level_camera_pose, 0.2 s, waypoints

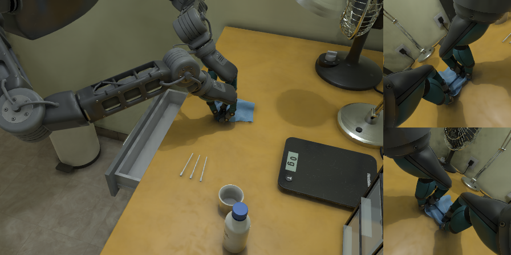R 78 645 698, 2 100 10, 99 -3 15, 0, tips 15 38 125, 21 52 126, 4 51 125, -12 47 122. L 85 645 771, 2 100 0, -90 1 45, 0, tips 15 -37 126, 21 -50 126, 4 -53 126, -12 -47 121. Base. Camera 1561, 0 71 70, 100 0 0
R519661424502600510599497515000t500500500i500500500m500500500r500500500 L521661443502600500410501545000t500500500i500500500m500500500r500500500 B500500500

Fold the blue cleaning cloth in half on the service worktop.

R519662424501600510599497515000t501516495i499492497m500498498r500501500 L521662443501600500410501545000t501483494i499509497m500505498
